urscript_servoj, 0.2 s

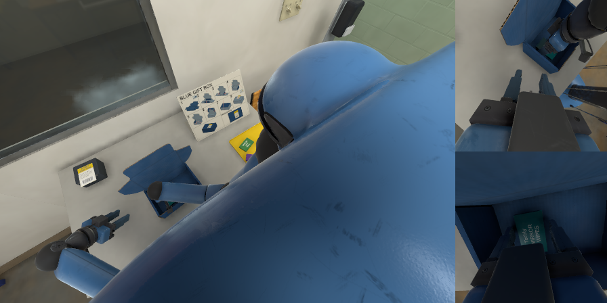R joints -34 7 75 -10 -73 46, 458 -3 30, 24 -4 -97, -17 -99 0, 73. L joints 14 -1 107 37 -100 -75, 460 174 190, 20 -56 -80, -94 -34 1, 39. Torso joints 795. Base. Head -49 62. Camera 73 -48 922, 31 -35 -88, -75 -66 0
servoj([-0.5989, 0.1294, 1.3126, -0.1783, -1.2727, 0.8052]) # right
rq_move(56) # right
servoj([0.2468, -0.0207, 1.8759, 0.6492, -1.7409, -1.3117]) # left
rq_move(150) # left
set_torso([0.795])
set_base([0.000, 0.000, 0.0000])
set_head([-0.8549, 1.0829])

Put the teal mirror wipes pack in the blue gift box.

servoj([-0.6063, 0.1008, 1.4902, -0.1743, -1.4216, 0.7858]) # right
servoj([0.2469, -0.0214, 1.8772, 0.6492, -1.7411, -1.3117]) # left
set_head([-0.8520, 1.0827])
